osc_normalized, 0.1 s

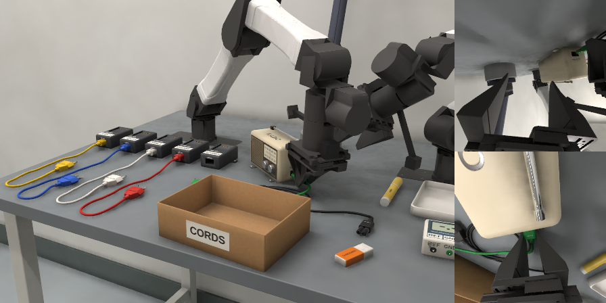R 253 50 799, -6 -5 -100, -78 63 2, 19. L 133 106 851, -17 -80 -57, 86 -41 32, 75. Camera 1121 368 1169, -83 -46 -32, -49 87 -1

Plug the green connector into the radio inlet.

[-0.015, -0.005, 0.006, 0.000, 0.000, 0.000, 0.76, 0.000, 0.000, 0.000, 0.000, 0.000, 0.000, -1.00]
